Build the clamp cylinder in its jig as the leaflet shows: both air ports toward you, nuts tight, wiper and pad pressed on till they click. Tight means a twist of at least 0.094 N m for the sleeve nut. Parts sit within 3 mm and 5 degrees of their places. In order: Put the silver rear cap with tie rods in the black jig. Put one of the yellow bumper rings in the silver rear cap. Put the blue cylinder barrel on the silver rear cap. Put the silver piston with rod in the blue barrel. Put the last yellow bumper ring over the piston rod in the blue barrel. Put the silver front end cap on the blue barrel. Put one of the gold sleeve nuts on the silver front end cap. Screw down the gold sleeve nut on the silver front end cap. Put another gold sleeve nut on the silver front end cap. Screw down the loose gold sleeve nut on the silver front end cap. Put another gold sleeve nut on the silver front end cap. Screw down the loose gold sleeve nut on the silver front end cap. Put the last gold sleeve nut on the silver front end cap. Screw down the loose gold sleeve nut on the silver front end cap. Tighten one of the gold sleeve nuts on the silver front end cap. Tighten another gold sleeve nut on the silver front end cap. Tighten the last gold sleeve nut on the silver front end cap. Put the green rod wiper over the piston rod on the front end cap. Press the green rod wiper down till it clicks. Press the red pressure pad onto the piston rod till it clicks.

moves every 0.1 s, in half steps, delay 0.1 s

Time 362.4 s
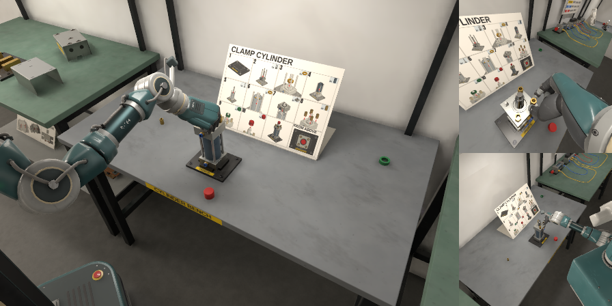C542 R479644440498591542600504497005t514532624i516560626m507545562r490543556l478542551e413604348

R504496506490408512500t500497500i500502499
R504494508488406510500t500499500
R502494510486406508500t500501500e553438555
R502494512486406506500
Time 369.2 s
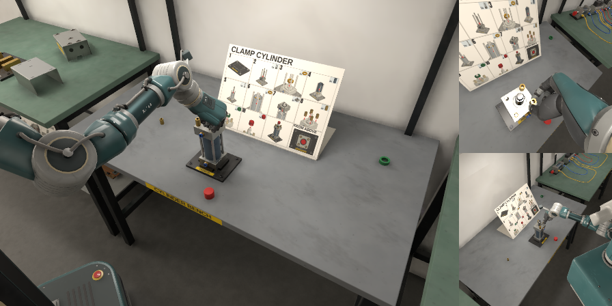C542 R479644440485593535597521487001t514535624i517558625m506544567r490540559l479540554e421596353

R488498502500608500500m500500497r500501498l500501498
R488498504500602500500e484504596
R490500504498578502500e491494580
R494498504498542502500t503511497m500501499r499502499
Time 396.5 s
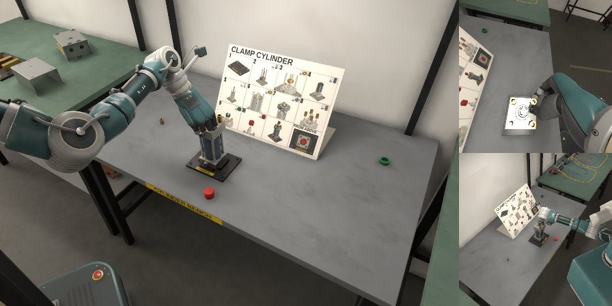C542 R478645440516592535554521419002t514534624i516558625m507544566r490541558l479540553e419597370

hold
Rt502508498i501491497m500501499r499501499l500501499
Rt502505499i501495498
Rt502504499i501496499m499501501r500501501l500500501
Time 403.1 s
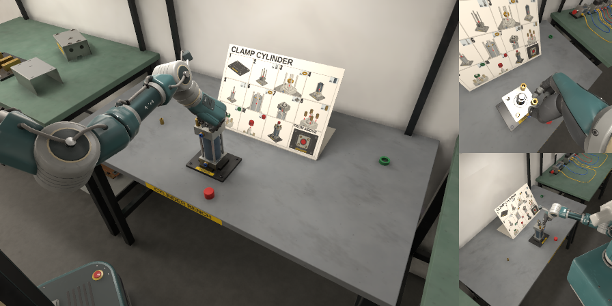C542 R479645441479593531598521504009t514529624i517563625m506545563r490542556l478542551e424591351

R506496504502410500500i499501500m500499507r500499506l501497504
R504496506500410500500m500499504r500499504l501499505
R500496508500410500500m500499506
R498494508500410500500m500500505r500500502l500500502
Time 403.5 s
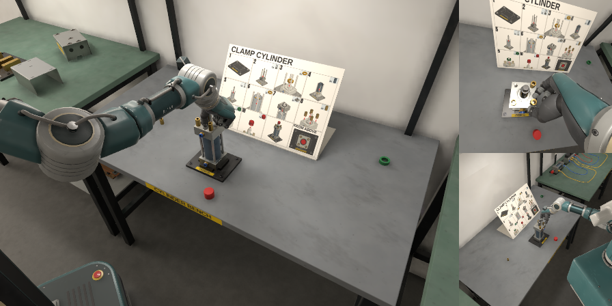C542 R479645441464593510571521567009t514530624i516564625m506544569r490541561l479540556e429584355

R498498506500412500500m500500505l500500502
R498496506502440500500r500500502
R496498504502472498500r500500502l500500502
R494498498500494498500i499501500r500500502
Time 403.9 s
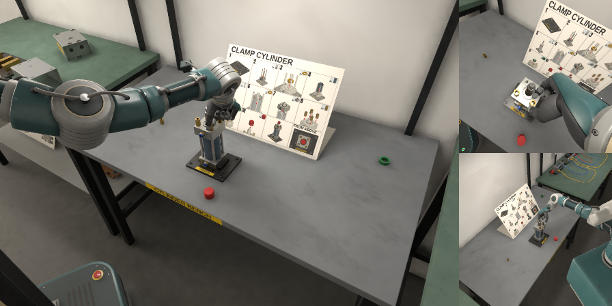C542 R479645442463593495538520590009t514530624i516563625m507543574r490541564l478539558e430581367

Rt501500500r500500502
hold
hold
hold
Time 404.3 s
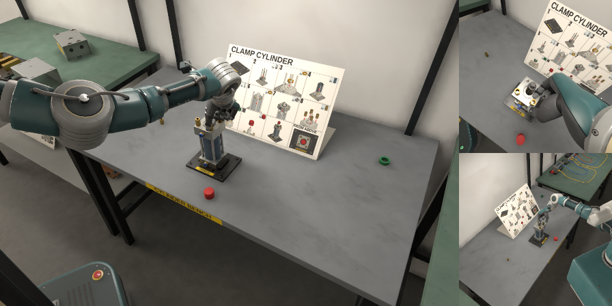C542 R479645441463593495537520591009t515530624i515564625m507544574r490541566l478539559e430581367

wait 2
R498498498500502500500t500504500i501496500
hold
R496498498500504500500t500504500i501495500
Rt500499500i500496500
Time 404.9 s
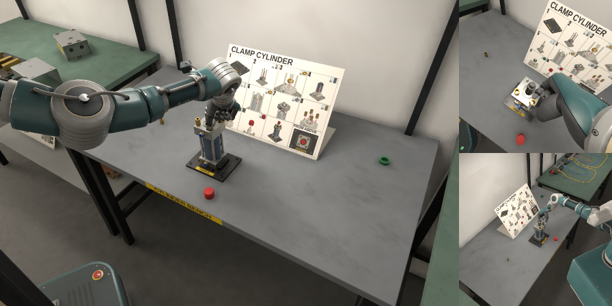C542 R479645441463593495538520590005t515532624i516561625m507544574r490541566l478539559e430581366

R496498500500506500500i500496500
R496498500500514500500t500502499i500498499
R496500496500540500500t501507499i501495498m500500499r500500499l501500499
R494500492500568500500t501512497i501491496m500500497r500500497l501500497
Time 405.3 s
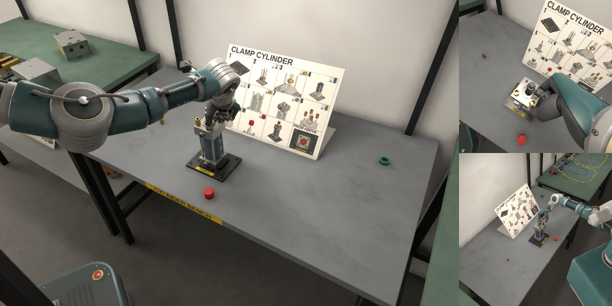C542 R479645441462593498545520587004t515532624i516558625m507544574r490541566l478539559e430583362

R492500492500586500500t501512497i501491497e483530432
R492500494500592500500i501490497m500500497r500500497l501500497e479534450
R492500496500594500500m500500497r500500497e478532470
R492500496500596500500i502489496m500500497l500500498
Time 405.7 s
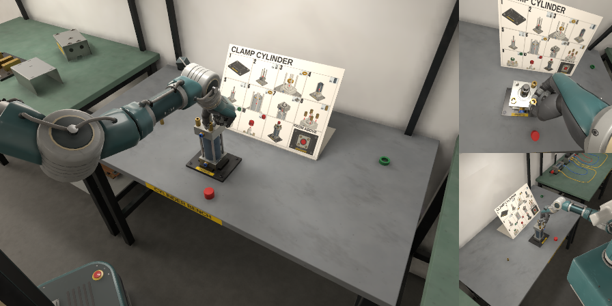C542 R479645440466593516581520554002t514535624i516559625m507544571r490541562l479539556e427587352

R490500496500600500500t502509497m500500497r500500497l500500498
R490500498498604500500
R488500500498610500500m500500497r500501497l500501498
R488500502500612502500e483526572
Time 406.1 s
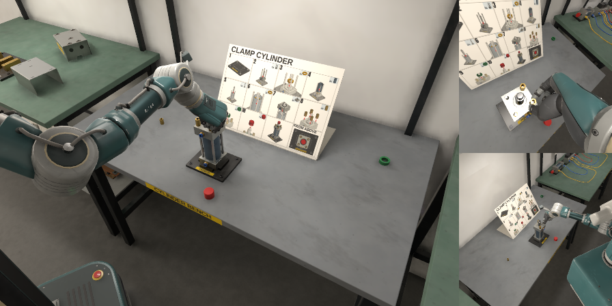C542 R479645440487592536596521482002t515534624i516558625m507544567r491540559l479540553e422595354

R488500502500610500500m500500497l500501498e485518586
R488500504498604500500i501490497r499501499l500501499e484508594
R490500504498584502500
R492500504498548502500m500501498r499501499
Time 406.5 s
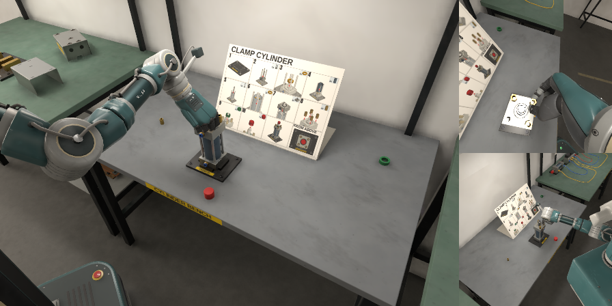C542 R478645440512592538565522427002t514534624i516558625m507544564r490542557l478541551e419598366

hold
hold
R496500502500488502500t503508498i502491497
R498500500500470502500t501503499i500497499
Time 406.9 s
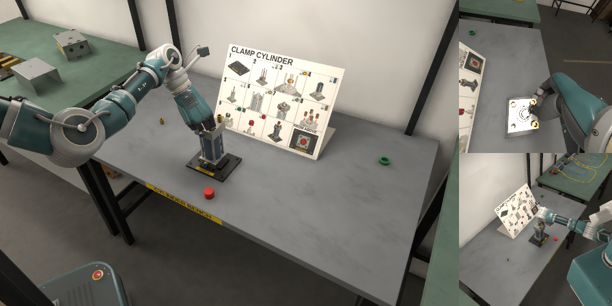C542 R478645440519592534548522415002t514534624i516558625m507545562r490542556l478541551e418598372

R500500500500446500500t499500500i500501500
R502500500500426500500t499499500
R504500500500408500500t499498500i500501500e519484424
R504500500500398500500t500497500i500501500
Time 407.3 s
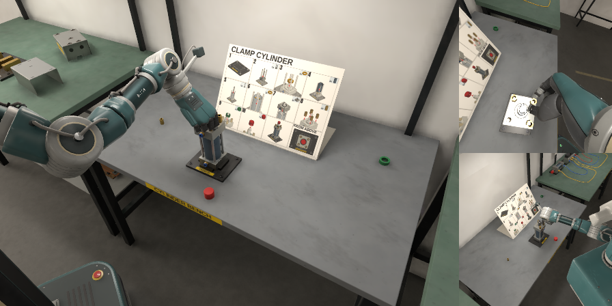C542 R478645440506592538573521435004t514533624i516560626m507545562r490542556l478541551e420598363

R504498502500392500500i500501500
R504498504500392500500
R504496506502398500500t500501500i500500499e524462474
R504496506502404500500t500501500
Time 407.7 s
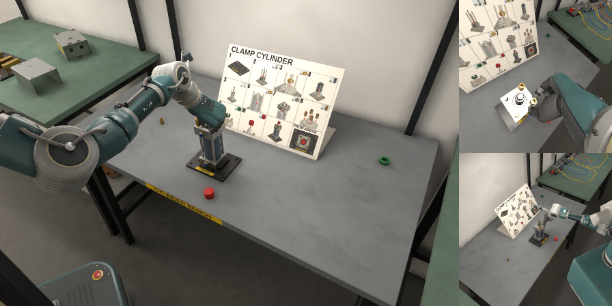C542 R479645440480593532598521500008t514530624i516562626m507545562r490542556l478541551e424593351

R504496506502408500500i499501500m500499503r500499502l500499502
R502496506502410500500
R500496508500410500500t501499500i500501500m500498504
R498496508500408498500m500500507r500500502l500500502
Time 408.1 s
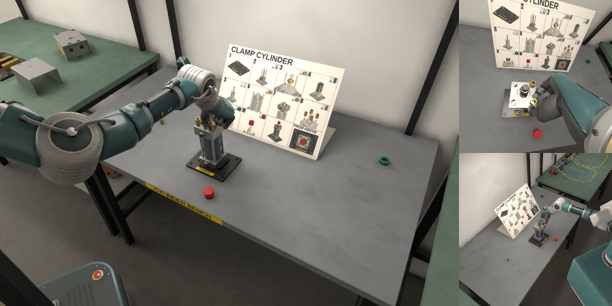C542 R479645440465593514578521560007t514531624i515563625m507544564r490541558l478540553e428587353

R496496508502420498500
R496496504502454500500m499500504r500499506l501498503
R496498500500484500500m499500502l501498503
Rm500500502r500499505l501499503
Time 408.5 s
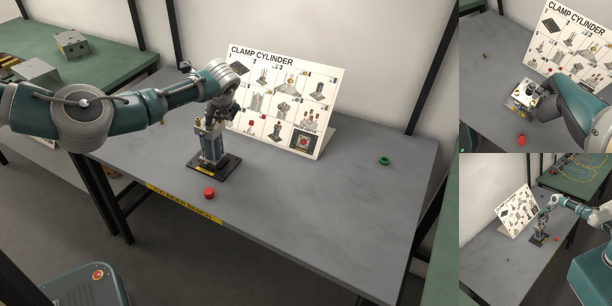C542 R479645442463593496539520590008t515530624i516563625m507543571r490541561l478540555e429582367

Rm500500502
Rm500500502r500500501l501500502
R496498502
Rt500503500i500497500
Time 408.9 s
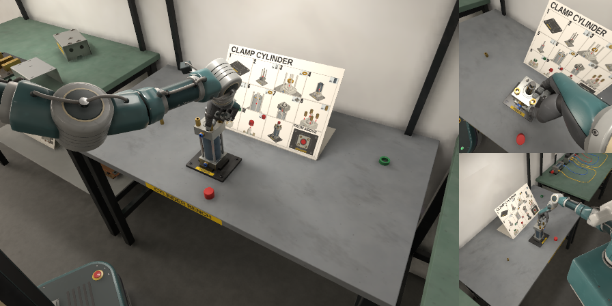C542 R479645441463593495538520590008t515530624i516563625m506543573r490540566l479539558e429582367

Rt500504500
R496498500500502500500i500496500
Rt500499500i500496500
R496500500500504498500t500498500i500496500
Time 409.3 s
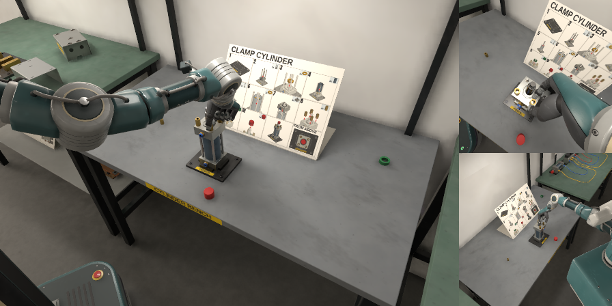C542 R479645441463593495538520590004t515532624i516560625m506543574r490540566l479538559e429582367

R496500500500508498500t500501500i500501500
R496500498498522500500t501506499i501497499l500501500
R496498494498550500500t501510497i501492497m500500497r500500497l500501498e499508450
R494498494500574500500t501511497i501490497l501500497
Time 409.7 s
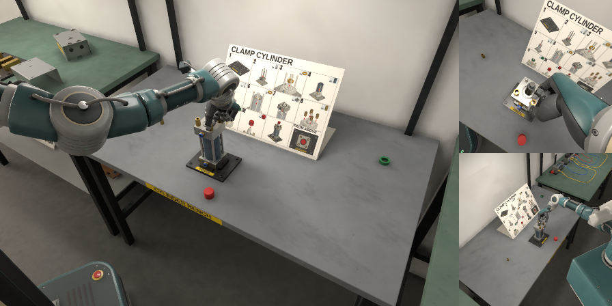C542 R479645441463593499548521585003t515533624i516558625m506543574r490540566l479539559e429584361

R494498492502586500500m500500497r500500497l501500497
R494498494502590500500i502490496m500500497r500500497l501500498e485524452
R492500496500592500500m500500497r500500497l500500498
R492500496500594500500m500500497r500500497l500500498
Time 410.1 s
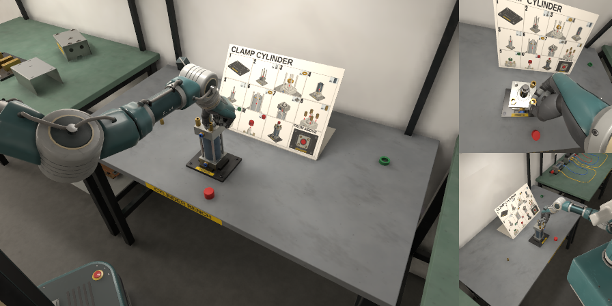C542 R479645440467593518583520551002t515534624i516558625m506544570r490540562l479539556e428586351

R490500496500600500500
R490498498500606500500i501490497m500500497r500501497l500501498
R488500500500610502500
R488500502500612502500m500500497l500501498e483524574
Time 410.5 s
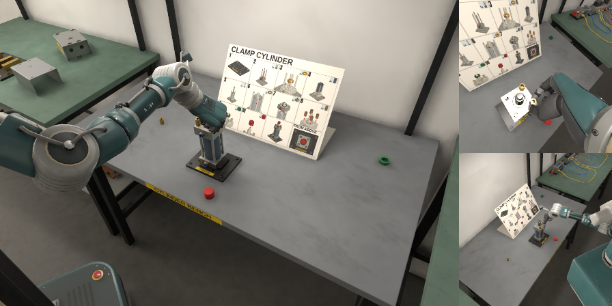C542 R479645440485592535597520487002t515534624i516558625m506544567r490540559l479540553e424593351

R488500502500610500500e487514588
R490500504498602500500t502509497m500501498r500501499l500501499
R490498504498578502500
R492498504498540502500
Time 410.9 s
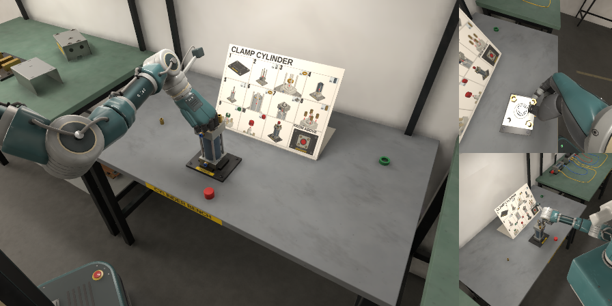C542 R478645440515592536557522421002t514534624i516558625m507544564r490541557l478541551e419597370

Rr500501499
hold
hold
R498500502500488500500t502507498i501493497r500501500
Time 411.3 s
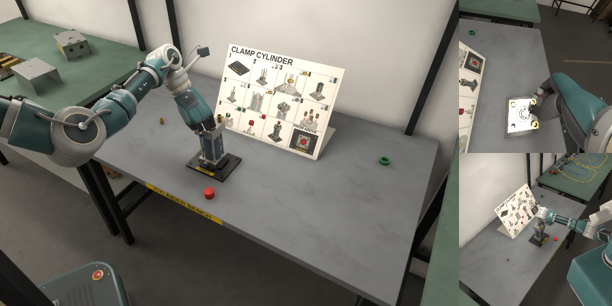C542 R478645440518592534548522415002t514534624i516558625m507545563r490542556l478541551e419597372

R498500500500470500500t500502499i500497499r499500500
R500500500500446500500t500499500i500501500r500499500
R502500500500426500500t500498500e517490434
R504500500500408500500t500498500i500501500
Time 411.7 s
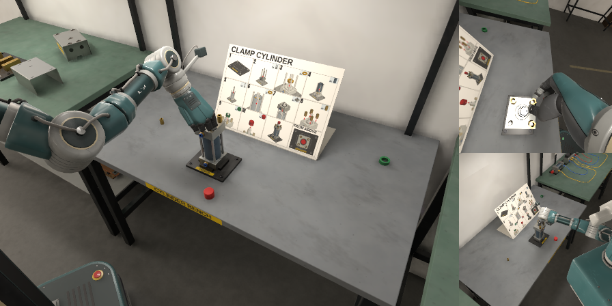C542 R478645440512592536564521426004t515533624i516559625m507545563r490542556l478541551e420597366

R506498500500398500500t500498500i500501500
R504496502500394500500
R504496504500394500500
R504496504502398500500e524462476
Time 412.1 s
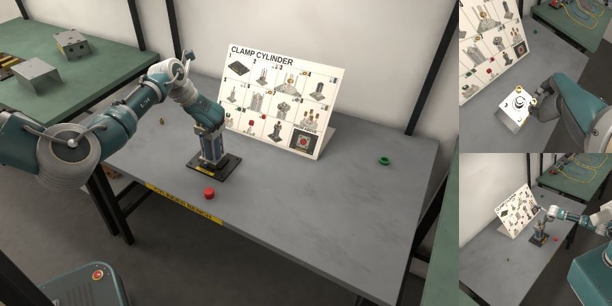C542 R479645440483593534597521491007t515531624i516562625m507545563r490541556l478541551e424592351

R504498504502402500500
R504496504502406500500
R500498508500410500500i500501499m500500502r500500502l500499501
R500496510500410500500i500501500m500499503r500500503l500499502
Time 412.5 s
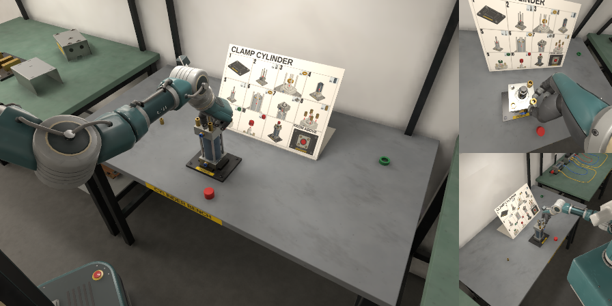C542 R479645440466593516582520554007t515531624i516562625m507545563r490541556l478541551e428586353

R498498508500410500500m500499504r500500503l501499503
R498496506500422500500m500499505r500500503l501499503
R496496504502452500500m500499503l501499503
R496498500500482498500m500500502r500500502
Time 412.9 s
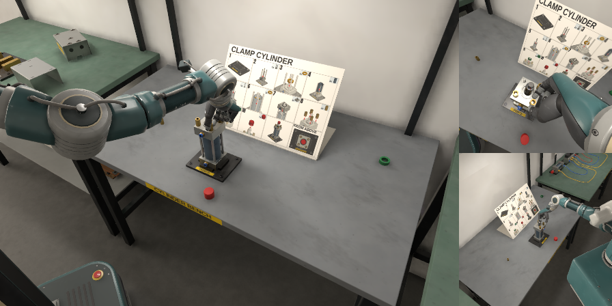C542 R479645441462593497545521587007t515531624i516563625m507543568r490541560l479540554e429582365

Rl500500501
Rr500499501
R496498502500500500500t500500501m500500502r500500502l500500501
Rt500499501i499501500l500500502
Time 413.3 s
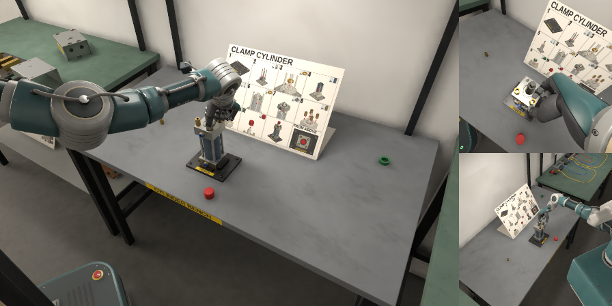C542 R479645441463593495538520590007t515531624i516563625m507543570r490541562l479539556e430582367

Rt500503500i500496500m499500504r500500504l500500503
R496498500500502500500t500505500i500495500
Rt501505500i501495500
R496498500500504500500t501500500i501495500
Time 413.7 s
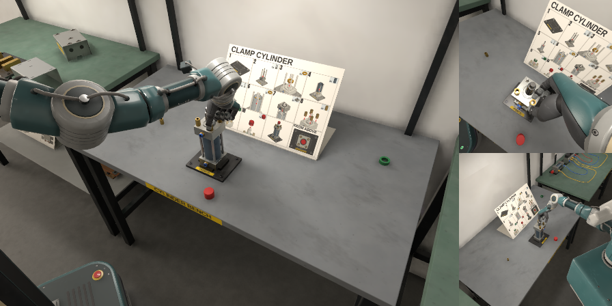C542 R479645441463593495538520590004t514532625i516559626m506543574r491541566l478539559e430582367

R496498500500504500500t500503499i500497499
R494500500500508500500t501508498i501494498m500500499r500500498l501500499
R494500498500522498500t501512496i501490496m501500497r500500497l501500497e502502472
R496498496500552498500t502513496i502490496
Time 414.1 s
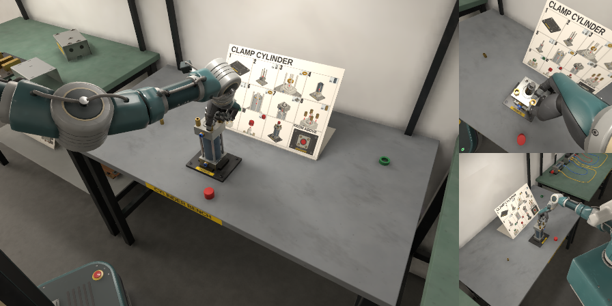C542 R479645441463593497542520588002t514533625i516558625m506543574r491541565l479539559e430582364

R494500494500578500500t502513496i502490496m500500497r499500497l501500497e491522430
R492500494500592500500m500500497r499500497e475544442
R490498496500596500500m500500497r500500497l500500498e459566467
R490498498500602500500t503511497m500500497r500500497l500500498e448578495
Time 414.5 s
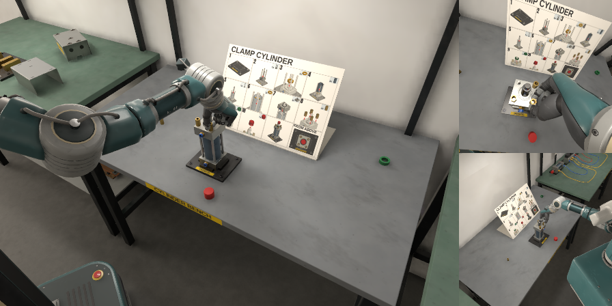C542 R479645440466593516581520555001t514535624i517558625m506543569r490540562l479539555e425590352

R490500498500608500500e452568515
R490500498500608500500t504510497i501488496m500500497r500501497l500501498e464548529
R490500500500602500500e473532544
R492500502500570500500m500500497r500501498l500501498
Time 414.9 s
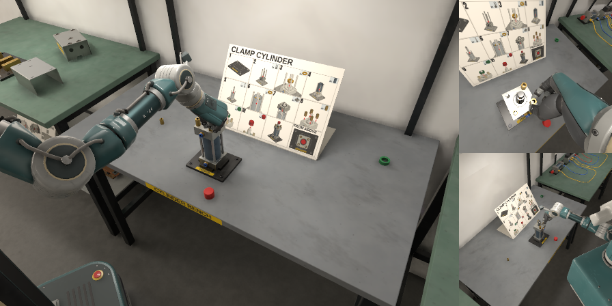C542 R479645440482593533598520496001t514535624i516559625m506544567r490540559l479540553e419599353

R494500502500532500500
R496500502500508502500
Rm500501499r499501499l500501499
hold
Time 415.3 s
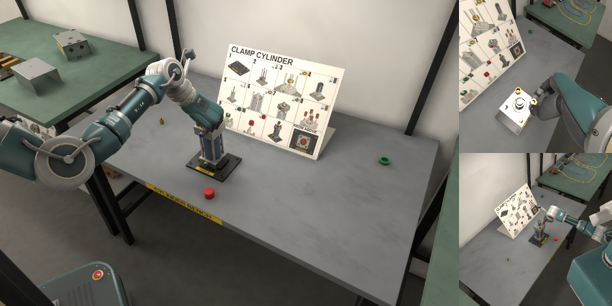C542 R479645440493592538592521466001t514535624i516558625m507544564r490541557l478541551e416602358

R496498502498494500500t502507498i501493498r500501500
R498500502498482500500t500501500i500499500m500499500r501499501l500499501
R500500500498466500500t500499500i500501500m500499501
R502502502500446500500t500498500i500501500
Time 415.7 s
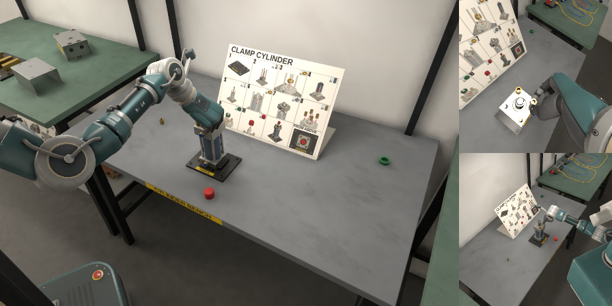C542 R479645440491592537593521470002t514534624i516559626m507544563r490542557l478541551e417602357

R504500502500430500500t500498500i500502500
R504498504500418500500t500497500i500502500
R504496504500412500500
R502498506500410500500
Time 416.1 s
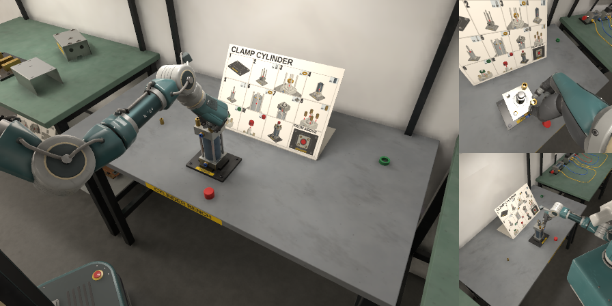C542 R479645440476593529597521514006t513531624i516562626m507544564r491541557l478540552e420598353

R502496506500412500500t501500500i500501500m500500502r500500502l501500502
R500496508502416500500t501500500m500500505r499500503
R498496508502430500500m500500504r499499503l501499505
R496498504502460500500r500500502l500499503
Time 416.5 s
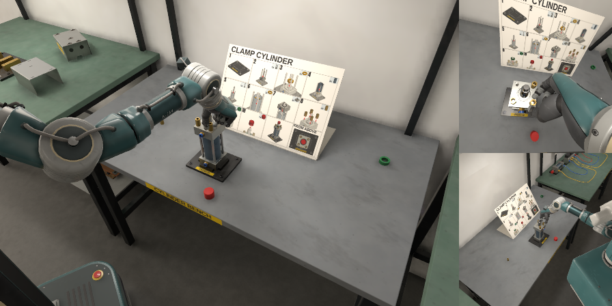C542 R480645441463593508567520571008t514530624i516563626m507543567r490541560l479540554e425590360

Rm500500502r500500502l500500503
R494496500500498498500i500501500r500500502l500500502
Rm500500502r500500502
Rm500500502r500500502
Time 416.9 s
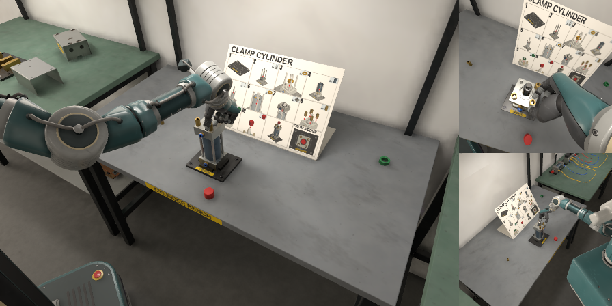C542 R480645441463593505559520579008t514530624i515564626m507543570r490540563l478540557e426589361

Rm499500502r500500502
Rm499500502r500500502l500500501
Rm500500502
R498500498m500500502
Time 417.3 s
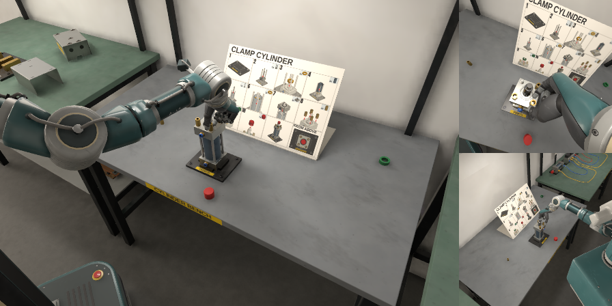C542 R479645441463593504559520578008t514530624i515564626m506543572r490540565l478539559e426589361

hold
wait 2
Rt500504500i500495500r500500501l501500501
Ri500494500
Rt500505500i500494500
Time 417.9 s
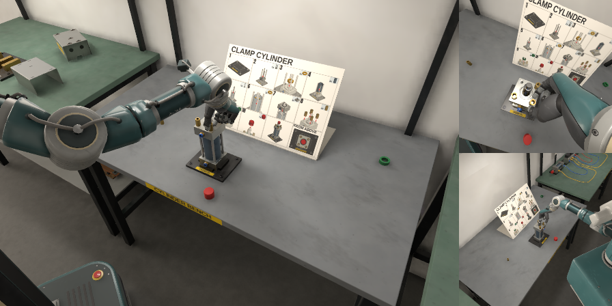C542 R480645441463593504559520578007t514531624i515563626m506543574r490541566l478539559e426590361

Rt501499500i501494500
Rt501503499i501495499
Rt502517494i503483493m500500499r500500498l500500498
Rt503530488i505473486m500500497r500500497
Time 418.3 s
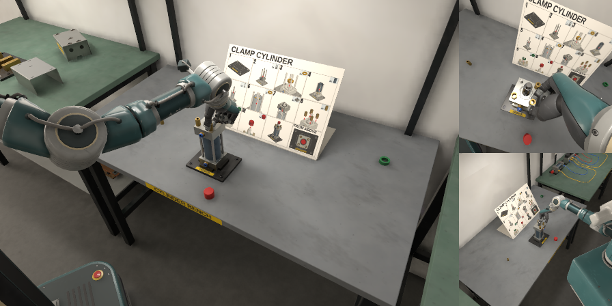C542 R480645441463593504559520578004t515532625i516558626m506543574r490541566l479539560e426589361

Rt504536483i506468482r500500497l500500497
Ri506469483m500500497r500500497
Rm500500497r500500497l501501498
Rt508534484i506469482m500500497r500500497l501501498
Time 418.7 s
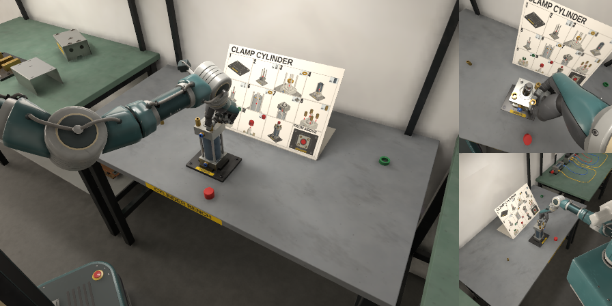C542 R480645441463593504559520578000t512534624i517556625m506543571r490540563l479540557e426590361

Rm500500497r500500497l500501498
hold
Rt509534484m500500497r500501497l500500498
R498498498498510500500
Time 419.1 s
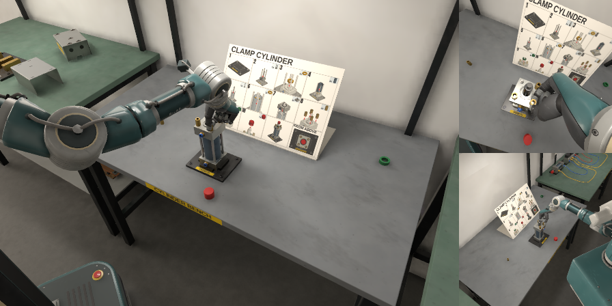C542 R480645441463593504559520578000t512535624i517556625m506543567r490541559l479541554e426590361

R498500496498532500500t510534484i506469483m500500497l500501498
R496500494500554500500m500501498r499501498l500501498
R494498494500566500500e489516460
R494498494500560500500
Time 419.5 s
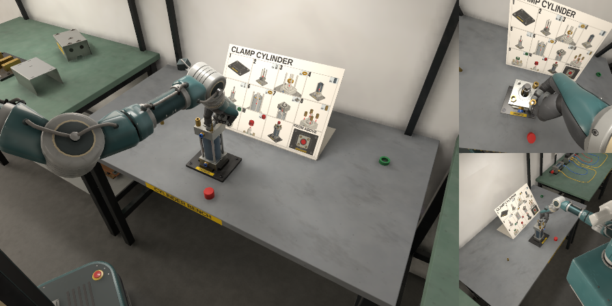C542 R480645441464593511573520565000t513534624i517556625m506544564r490542557l478542552e424592357

R496500498500536500500
hold
hold
R496498498500522500500
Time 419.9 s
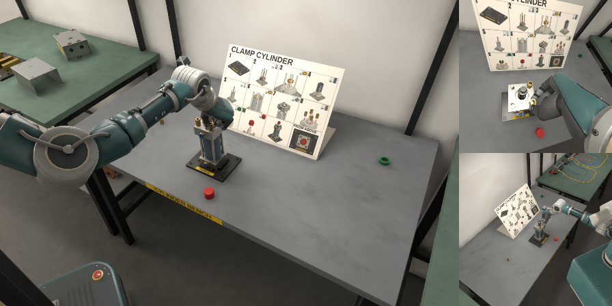C542 R480645440469593521588520543001t513535624i517556625m506544563r490542556l478542551e423594352

R496498498500542500500
R496498498500536500500t510534483m500501499r500501500
hold
hold
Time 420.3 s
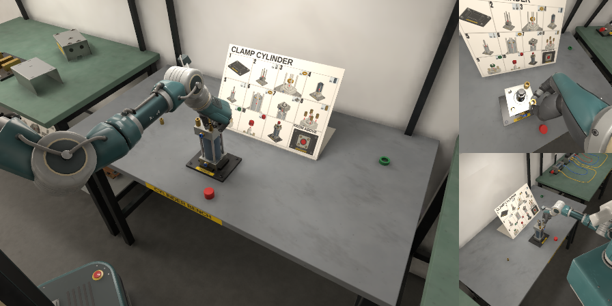C542 R480645440474593527595520524001t513534624i517556625m506545563r490542556l478542551e421596352

hold
hold
R496498500500524500500
R494500498500544500500
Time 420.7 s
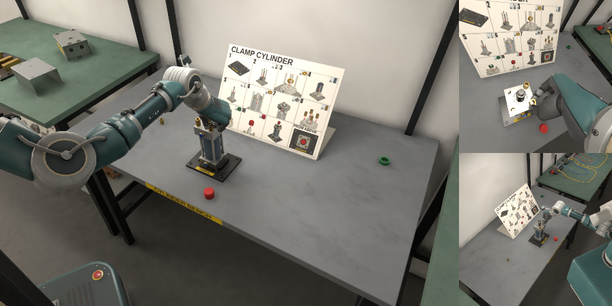C542 R480645440474593527595520523001t514534624i517556625m506546563r490543556l478542551e421596352

R494498498500536500500
R496498500
hold
hold
